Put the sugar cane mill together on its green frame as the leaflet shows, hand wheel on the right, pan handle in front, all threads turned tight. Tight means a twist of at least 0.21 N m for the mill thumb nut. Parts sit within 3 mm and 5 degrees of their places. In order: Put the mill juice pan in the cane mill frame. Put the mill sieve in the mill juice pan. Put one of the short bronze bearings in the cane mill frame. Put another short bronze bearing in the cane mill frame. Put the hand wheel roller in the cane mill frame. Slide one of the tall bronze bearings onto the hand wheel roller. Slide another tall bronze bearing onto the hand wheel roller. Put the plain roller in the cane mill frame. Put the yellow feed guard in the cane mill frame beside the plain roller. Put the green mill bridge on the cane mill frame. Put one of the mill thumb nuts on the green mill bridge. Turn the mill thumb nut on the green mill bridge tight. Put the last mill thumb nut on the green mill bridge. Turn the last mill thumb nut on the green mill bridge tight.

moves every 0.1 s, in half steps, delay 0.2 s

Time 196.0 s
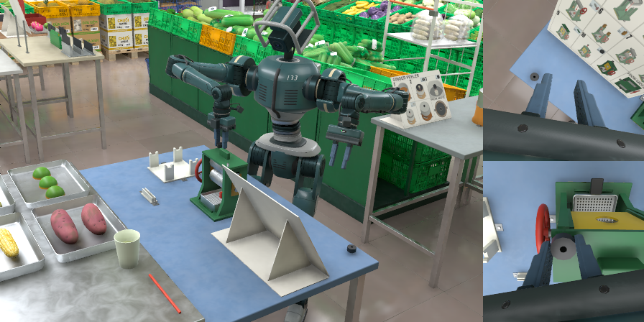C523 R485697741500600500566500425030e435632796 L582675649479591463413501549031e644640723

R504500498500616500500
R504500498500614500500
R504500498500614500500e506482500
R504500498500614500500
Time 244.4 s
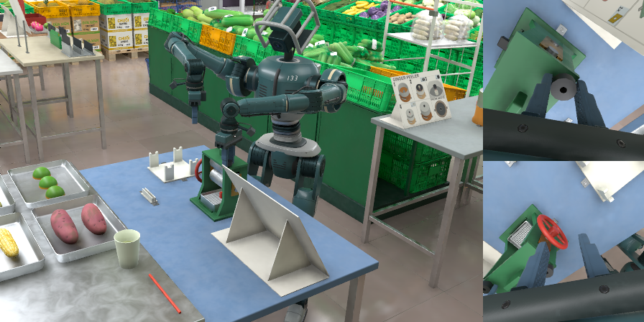C523 R457677754500600500491500600040e431613824 L492698699500600501447501415031e565640718

L500500500500608500500
L500500500498608500500
L500500500498610500500
L500500500500608500500
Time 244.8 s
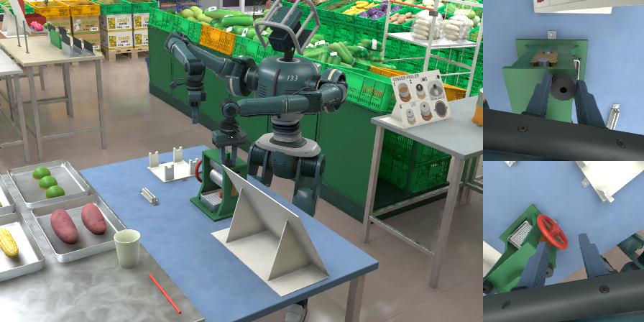C523 R457677754500600500491500600040e431614824 L492698699500600501403501474031e565641717

L500500500500608502500
L500500500500610502500
L502500500500608502500
L502500500500608502500
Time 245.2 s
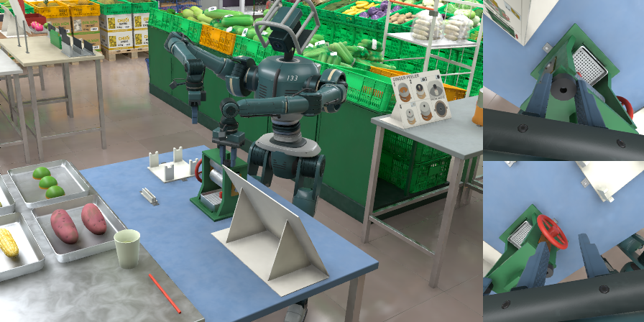C523 R457677754500600500491500600040e431614824 L492698699501600501416500555031e565642717

L502500500500608500500
L502500500500608500500
L502500500500610500500
L502500500500610500500
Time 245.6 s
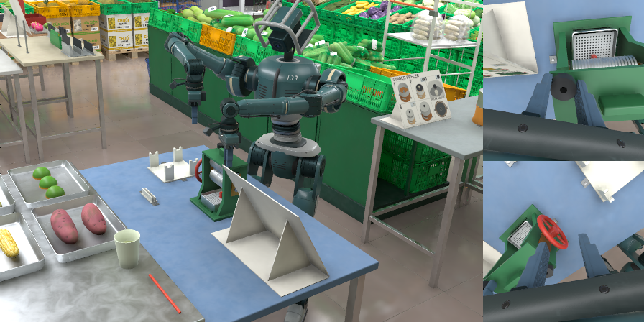C523 R457677754500600500491500600040e431614824 L492698699500600500483500599031e565643717

L502502500500608500500
L502502500500608500500
L502502500500604500500
L502500500500586500500
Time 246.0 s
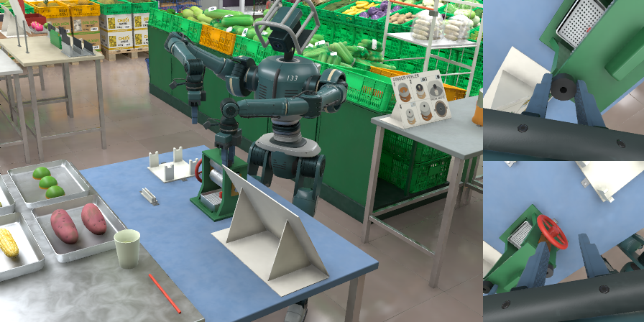C523 R457677754500600500491500600040e431613824 L492698699500600501562499579031e565644717

L502500500500566500500
L502500500500556502500
L502500500500556502500
L500500500500556500500
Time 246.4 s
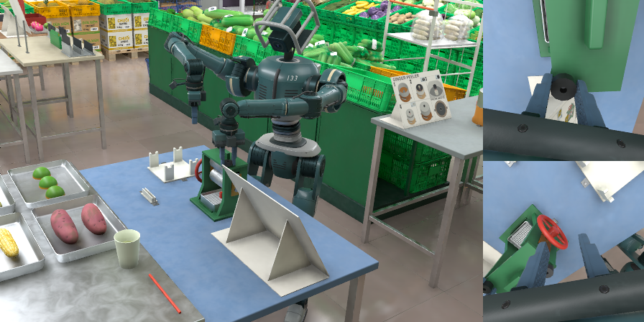C523 R457677754500600500491500600040e431614824 L492698700501600501597499525031e565645717

L502500500500552500500
L502500500500534500500
hold
hold
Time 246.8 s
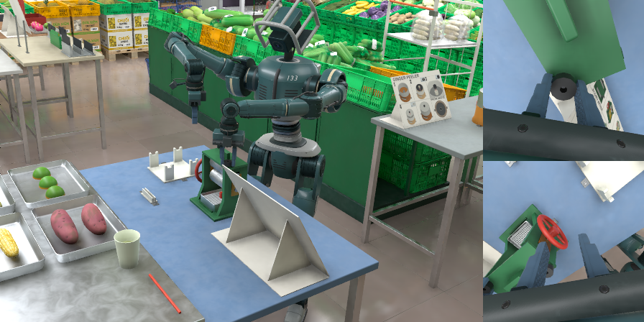C523 R457677754500600500491500600040e431614824 L492698699500600501599500485030e565645717

L502500502500502500510
hold
L500500500
hold
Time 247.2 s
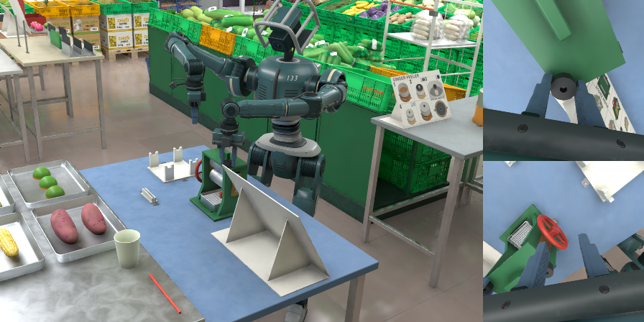C523 R457677754500600500491500600040e431614824 L492698699500600501598500480035e565645717

L498496500
L500476500
L504450502
L518436513
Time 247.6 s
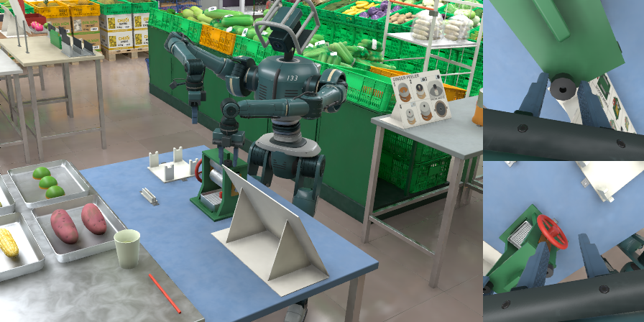C523 R457677754500600500491500600040e431614824 L492698699500600501598500479040e565645717

L535436529
L556446544
L572458554
L578464559
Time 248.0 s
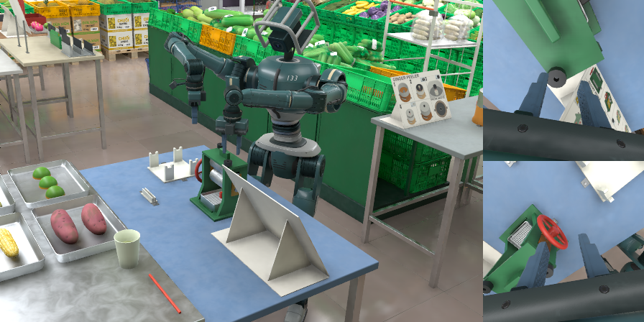C523 R457677754500600500491500600040e431614824 L496686703500600501598500479040e570639715

L574468557e570478486
L545482534
L514494512
hold
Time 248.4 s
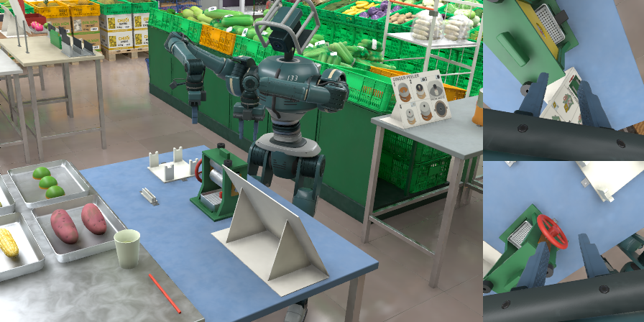C523 R458677754500600500491500600040e431613824 L512677715500600500598500479040e586634711

hold
hold
hold
hold
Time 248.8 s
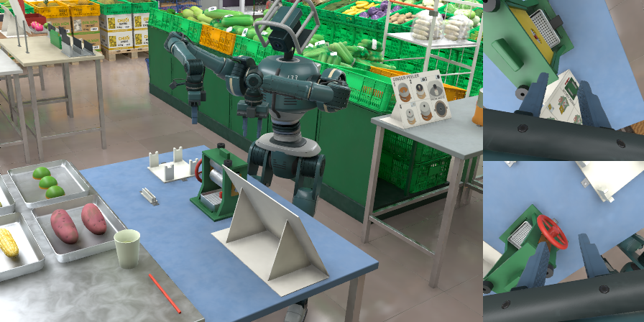C523 R457677754500600501491499600040e431613824 L513676717500600501598500479040e588633711

hold
hold
hold
hold
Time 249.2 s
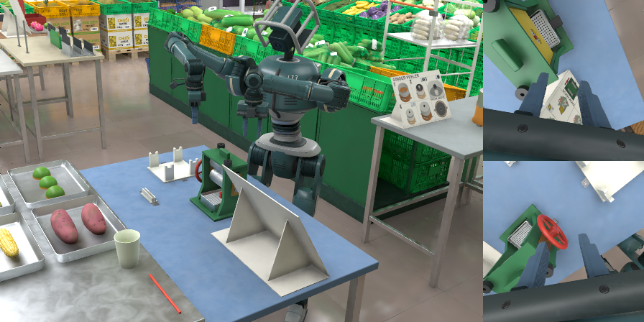C523 R457677754500600500491500600040e431613824 L514676717500600501598500479040e588633711

hold
hold
hold
hold
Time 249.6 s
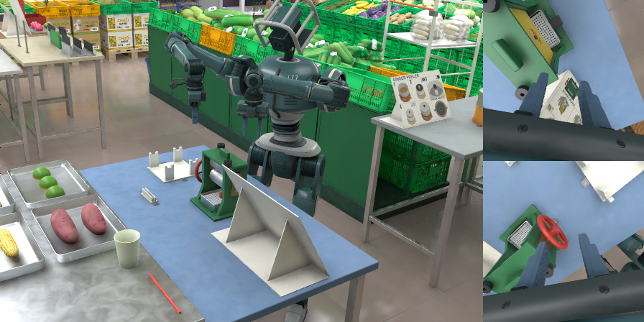C523 R457677754500600500491500600040e431613824 L514676717500600501598500479040e588633711

done
